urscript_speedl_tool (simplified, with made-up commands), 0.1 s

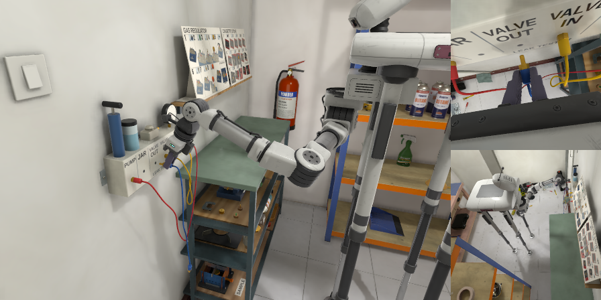R -188 416 890, -45 88 16, 33 0 94, 15. Base. Camera 1392, 0 38 93, 100 -1 0

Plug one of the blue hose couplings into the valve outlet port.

speedl(in_tool([0.000, 0.000, 0.000, 0.00, 0.00, 0.00]), a=5)
rq_move(255)
set_base([0.000, 0.000, 0.00])
